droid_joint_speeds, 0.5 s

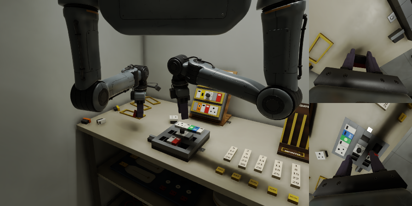R joints -7 14 -49 119 -8 -109 -43, 246 -49 153, 4 -13 -99, -98 -18 -1, 53. L joints -8 2 -13 103 -10 -95 119, 375 159 87, 1 2 -100, -99 -11 -1, 35. Torso joints 595. Base. Camera -560 -12 500, 93 10 -35, 10 -99 -1

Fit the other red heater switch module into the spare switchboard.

[0.31, 0.00, -0.35, 0.05, -0.61, -0.03, -0.95, 0.37, 0.12, 0.36, -0.37, 0.08, -0.64, 0.15, -0.85, 1.00, 0.001, 0.000, 0.000, 0.000]
